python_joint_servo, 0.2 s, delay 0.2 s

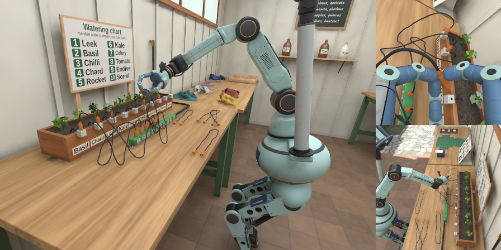R joints -12 21 94 80 48 -29, 559 317 231, 31 84 -45, 95 -30 8, 6, tips 0 -9 131, 12 9 132, -9 0 131. Torso joints 186. Base. Camera 59 1074 418, 32 -88 -35, -93 -36 6
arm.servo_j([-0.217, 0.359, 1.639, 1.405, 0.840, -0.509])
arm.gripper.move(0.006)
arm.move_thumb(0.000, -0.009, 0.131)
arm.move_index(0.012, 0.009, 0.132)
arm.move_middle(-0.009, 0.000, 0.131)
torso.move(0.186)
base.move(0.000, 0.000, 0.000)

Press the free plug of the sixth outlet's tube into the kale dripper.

arm.servo_j([-0.174, 0.483, 1.593, 1.765, 0.896, -0.221])
arm.gripper.move(0.000)
arm.move_thumb(0.000, -0.003, 0.126)
arm.move_index(-0.002, -0.001, 0.123)
arm.move_middle(0.003, -0.002, 0.123)
